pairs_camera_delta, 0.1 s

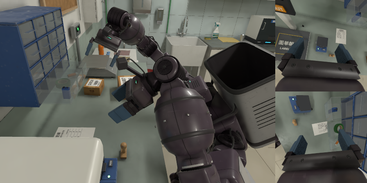R -150 -133 742, -43 90 8, -88 -39 -27, 94. L -58 39 530, -81 52 27, -3 -51 86, 94. Camera 733, 4 -86 -50

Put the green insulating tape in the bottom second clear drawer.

done
